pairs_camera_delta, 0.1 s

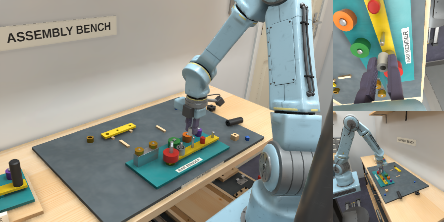R 86 60 1024, -5 89 45, 67 36 -65, 16. Base. Camera 622, 5 -89 -44

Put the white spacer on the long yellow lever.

position x=+7 y=-1 z=+7 rotation rx=+0.0 ry=+0.0 rz=+0.1 grip=-8 | base forward=+0 left=+0 turn_left=+0.0
